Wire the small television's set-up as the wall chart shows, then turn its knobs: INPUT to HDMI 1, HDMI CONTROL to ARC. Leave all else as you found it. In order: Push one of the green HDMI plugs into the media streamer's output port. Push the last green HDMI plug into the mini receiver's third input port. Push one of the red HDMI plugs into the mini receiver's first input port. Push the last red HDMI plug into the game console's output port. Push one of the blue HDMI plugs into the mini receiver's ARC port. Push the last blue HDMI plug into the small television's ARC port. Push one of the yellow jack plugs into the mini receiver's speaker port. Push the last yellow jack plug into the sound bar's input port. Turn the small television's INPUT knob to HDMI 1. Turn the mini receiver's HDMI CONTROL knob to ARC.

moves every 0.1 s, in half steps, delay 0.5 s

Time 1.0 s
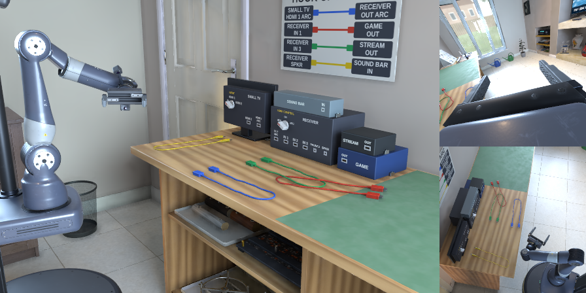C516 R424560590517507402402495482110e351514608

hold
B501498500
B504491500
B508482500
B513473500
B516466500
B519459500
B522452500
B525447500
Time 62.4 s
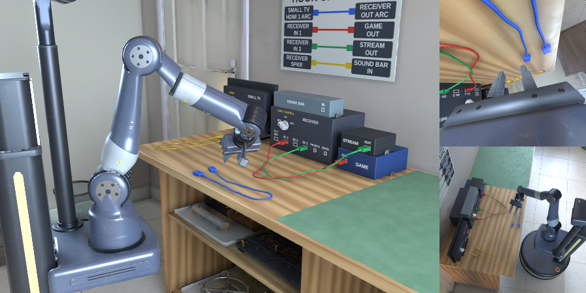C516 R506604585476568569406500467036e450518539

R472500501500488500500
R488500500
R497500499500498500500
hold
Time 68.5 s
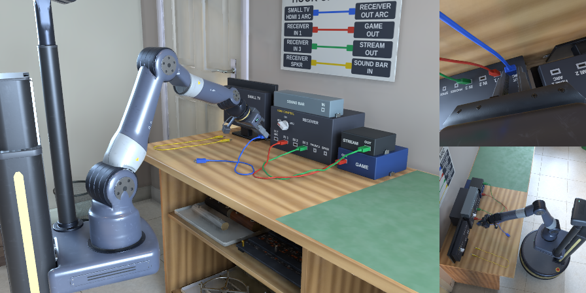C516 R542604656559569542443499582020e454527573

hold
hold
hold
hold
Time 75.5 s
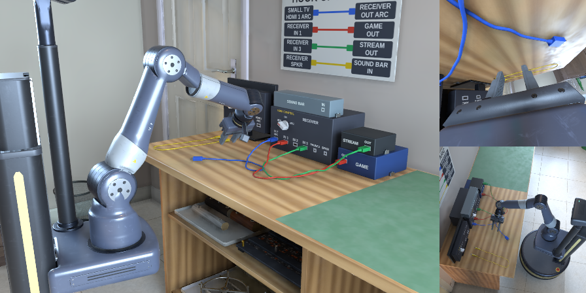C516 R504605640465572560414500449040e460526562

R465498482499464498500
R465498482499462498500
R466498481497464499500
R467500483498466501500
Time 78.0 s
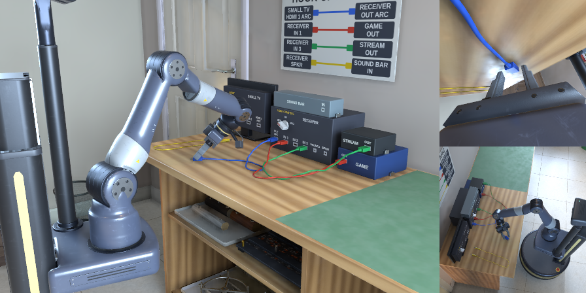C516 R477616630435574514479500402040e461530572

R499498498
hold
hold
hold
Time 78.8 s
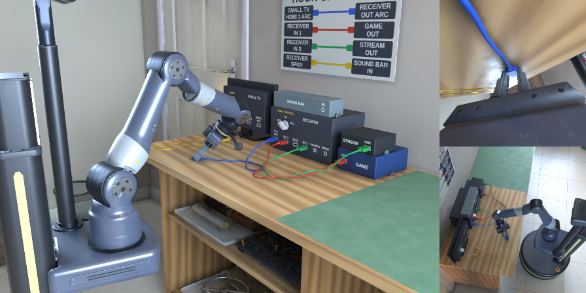C516 R477617630435574514479500402020e461530573

R504476502500502500500
R505462504500508500500
R510456508500518500500
R515458512500528500500
R519472519500534500500
R521484522500536500500
R524490525500538500500
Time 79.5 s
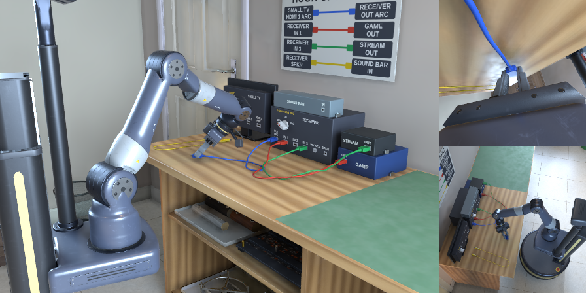C516 R478613631435574515478500402020e460530572

R526492526502538499500
R528494525502538499500
R527494523500538500500
R525494524500540500500
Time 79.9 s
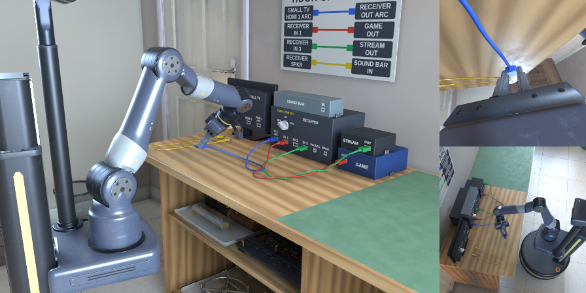C516 R481606635440575528457500410020e458527568

R526492526502540499500
R526492526502538499500
R525494524500538500500
R526494526500538500500
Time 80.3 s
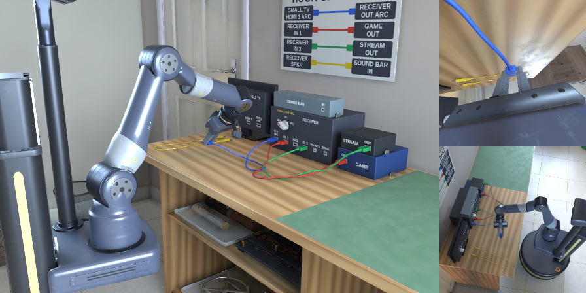C516 R487605640450574545433500426020e457525566

R528492525502538499500
R527492523502538499500
R527492523500538500500
R528492525500538500500
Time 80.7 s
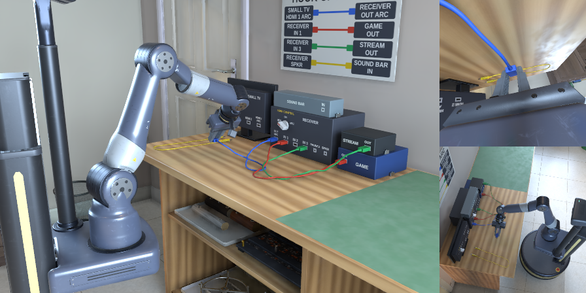C516 R493604646466574557414500449020e454524564

R528492525500538500500
R525494524500538500500
R527492523502538499500
R527492523502538499500
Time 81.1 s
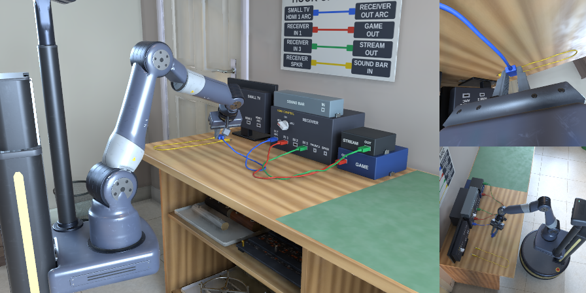C516 R499602652484574565403500476020e451522563

R527492523500540500500
R527494523500540500500
R529494522500540500500
R529492522500538500500
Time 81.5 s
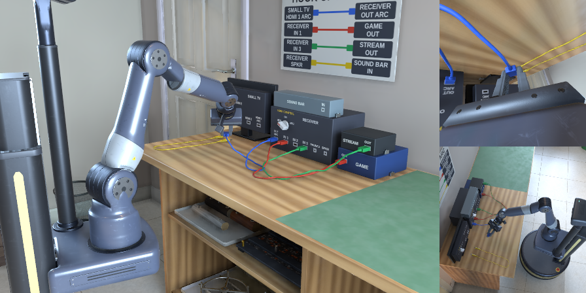C516 R505601658503574567400500505020e449522564

R527492523500538500500
R529492522500540500500
R529494522500540500500
R528494520502540499500
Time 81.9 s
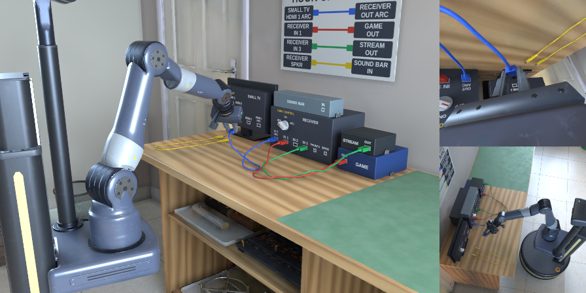C516 R511600663523574563406500534020e448522566

R528492520502540499500
R530494524502534499500
R532498524500528500500
R533502521500518500500
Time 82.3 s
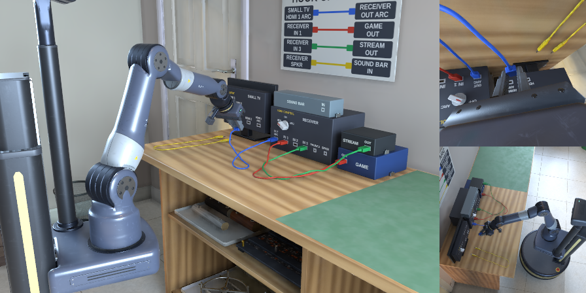C516 R518599669540575554420500559020e448525572

R531506518500508500500
R522504512
R512502507502502499500
hold
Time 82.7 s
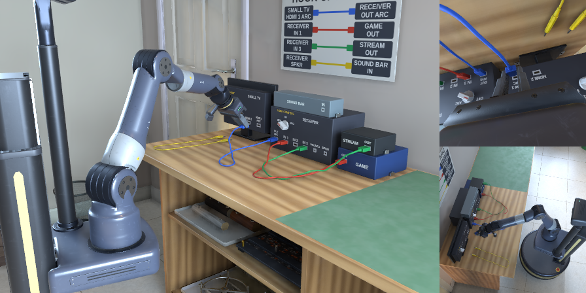C516 R524598675553574541438500579020e449529580

hold
hold
hold
hold
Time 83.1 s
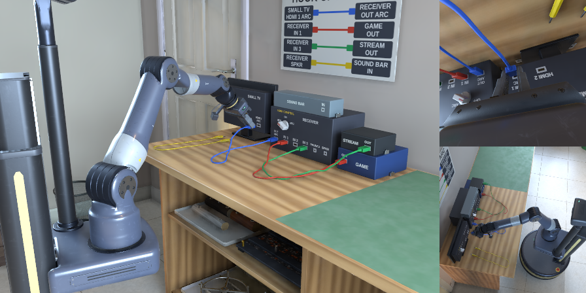C516 R530599679555574538443500582020e453534586

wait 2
R503498501
R505498504
R508500505501498502500
R509500506
R510498505
R509498506
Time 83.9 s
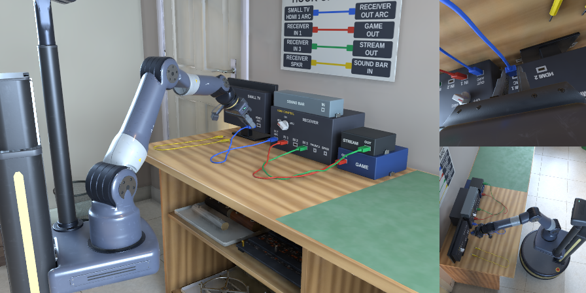C516 R530599679556574538444500583020e453535587

R512498507
R513498508
R518500510
R524502515
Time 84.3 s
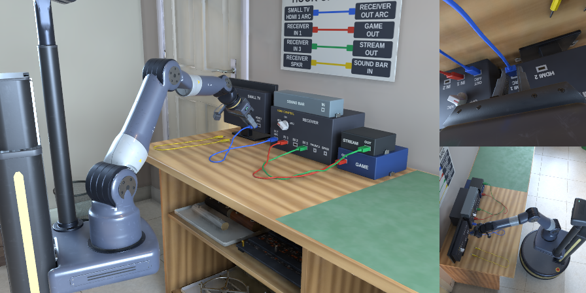C516 R532600681555574539443499582020e455536588

R525504517
R526506519
R525506517
hold
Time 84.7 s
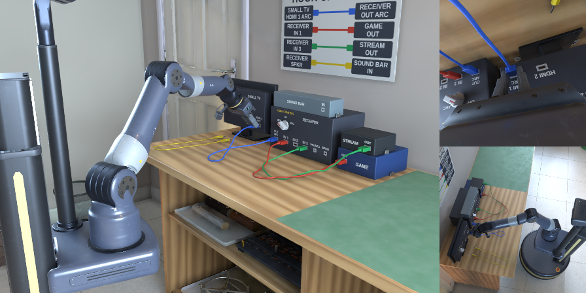C516 R533600682554575538443499582020e456538590

hold
R512502507
R504500502
R502498499
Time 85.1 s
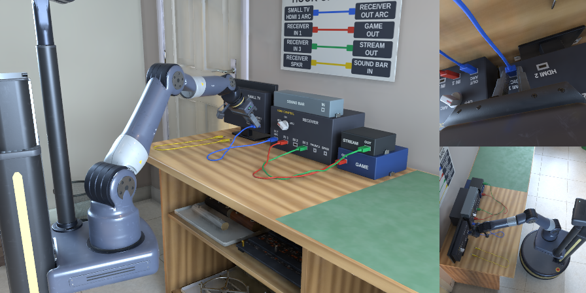C516 R535600683554576537443500582020e458540591

R499496498
R498496497
hold
hold
R499496498500500500513
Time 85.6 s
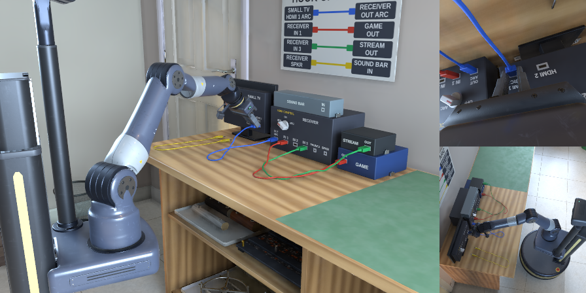C516 R535600683554575538443499582020e457539591

hold
R498498497
hold
hold
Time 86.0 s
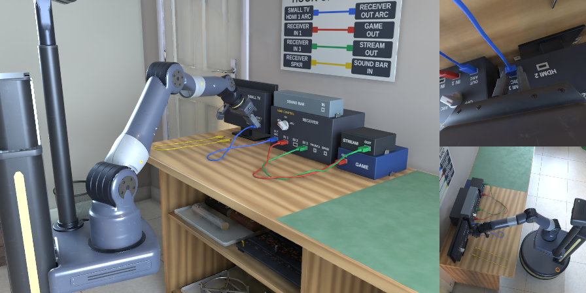C516 R535600683555574538443499582020e457539590

hold
R498496497
R494494494
R482490488
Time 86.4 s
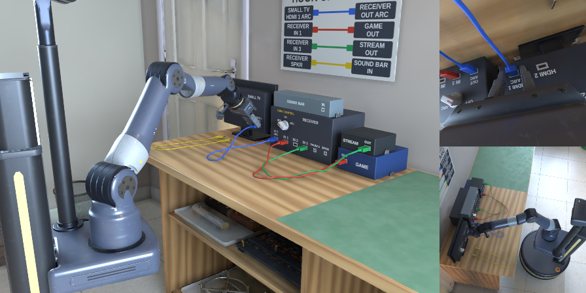C516 R534600683555574538443499582033e457539590

R472486482502502499500
R457486485502506496500
R442492492504508495494
R429504508503512493500
R422514522503516491500
R419522533505516490500
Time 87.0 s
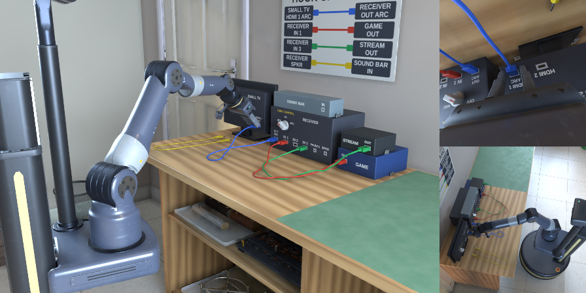C516 R533599681555575538443499582033e456537589

R422522534506514491500
R436518530503512493500
R454512521502510496500
R473506510
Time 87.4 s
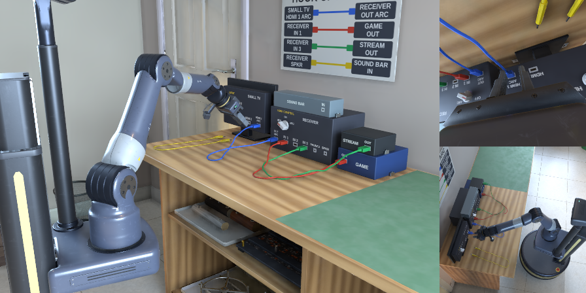C516 R521598681560571536448499586027e448533587

R489502502502502499500
R497500499
hold
hold
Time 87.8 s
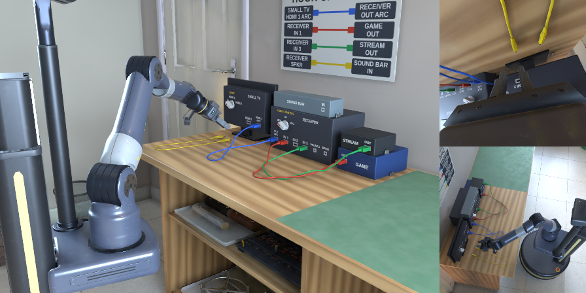C516 R504603688568566531458500591027e440535593

hold
hold
R503504501
R508516502500498500500
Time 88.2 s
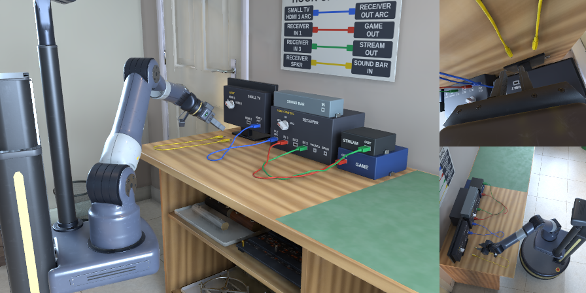C516 R500604690570565530460500592027e438536595

R514534503500496500500
R518546505500496500500
R516544506
R512532504
R506520501
R502510499
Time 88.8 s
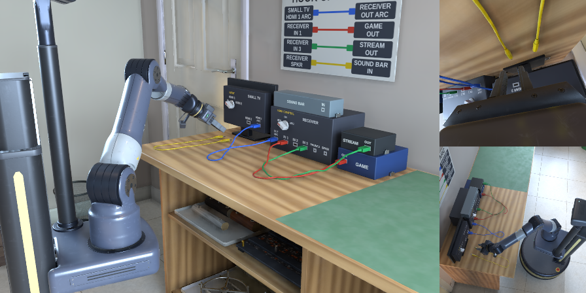C516 R502607690569565531459500591027e439537596

R502504499
hold
hold
R499496498500500500473
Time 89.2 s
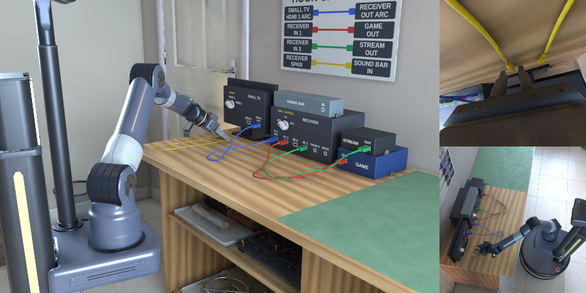C516 R505616692569565532458500591027e441541599

hold
hold
hold
hold
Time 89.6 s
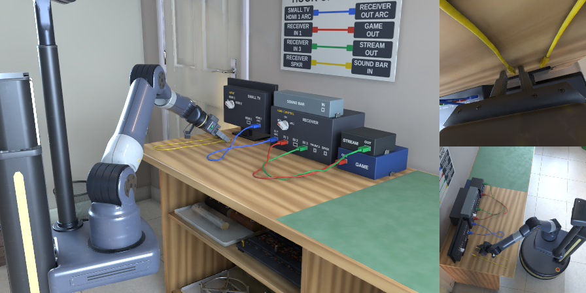C516 R505617692569565532458500591027e442541600

hold
hold
hold
R498496497
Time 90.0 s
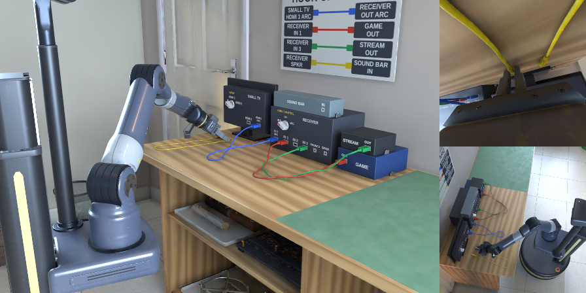C516 R505617692569565532458500591011e442541600

R497490495
R496476491
R497464485500498500500
R499454472
R502452456500498500500
R507458434500496500500
R512466416
R517472405500498500500
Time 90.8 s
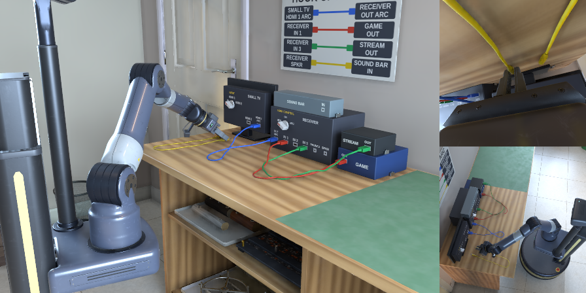C516 R505615691569565532458500591011e441540599

R521476400500496500500
R526478400500496500500
R530482404498498501500
R541490409498498501500
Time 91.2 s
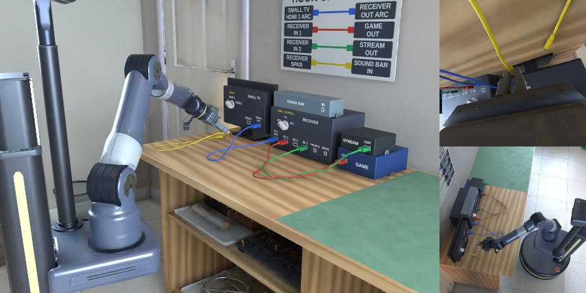C516 R505605682568565534456500590011e440531588

R553494413500496500500
R561498415500496500500
R564500418500496500500
R565500417
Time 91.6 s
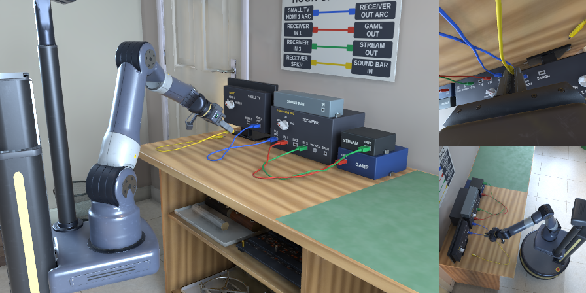C516 R510600661567565536453500588011e438522571

R564500418500498500500
R564502423498496501500
R568500425498496501500
R575500435500496500500
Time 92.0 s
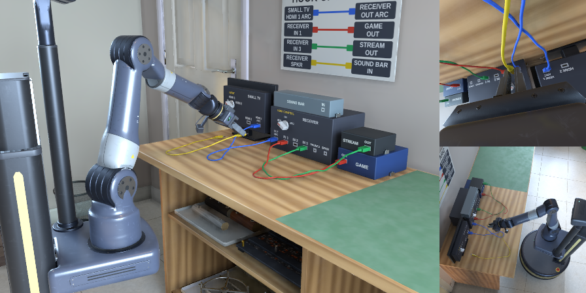C516 R521598641566565537451500587011e439518560

R583504444500496500500
R591504453499496498500
R593504459499494498500
R593506463
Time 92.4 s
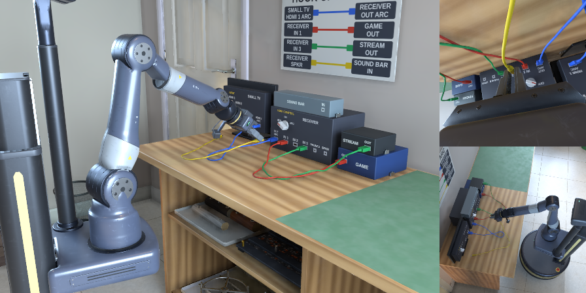C516 R536599624565565539449499586011e442517554

R589510468500496500500
R576518481
R562526493502498499500
R541528504
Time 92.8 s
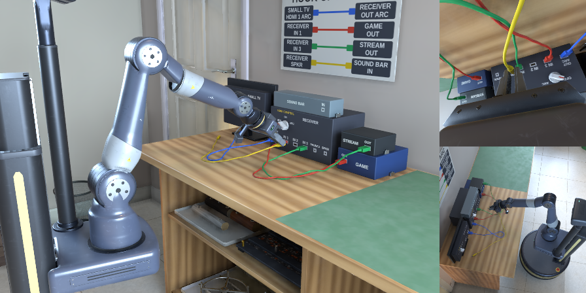C516 R554599611564566541447500585011e451520553

R527526509
R513516508
R503508505
hold
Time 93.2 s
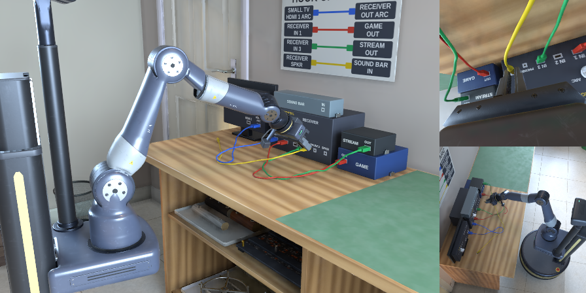C516 R574602605562566542444500583011e465526554

hold
R499498498
hold
hold
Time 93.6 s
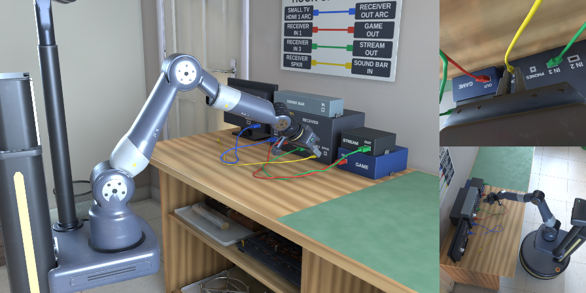C516 R581608606562565543444499583011e473531556

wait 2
R503496501
R506496501500498500500
R508496502
R511496502502500499500
R510496505
R509498506
R510498508
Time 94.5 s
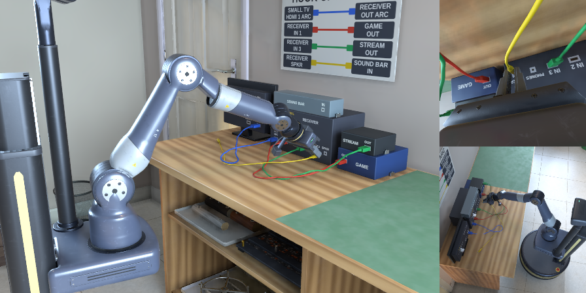C516 R581608607562565543444499583011e473531556

R513498508
R517498511
R520500513
R519502511
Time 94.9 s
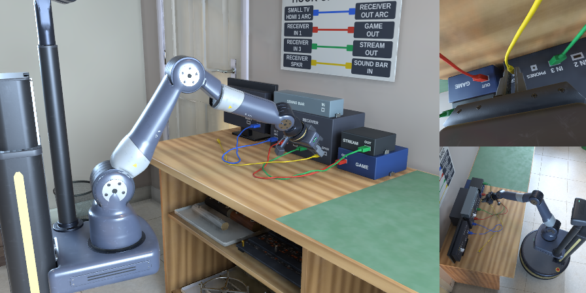C516 R583608607562565544443499582011e475533556

R522502512
hold
hold
R514504507
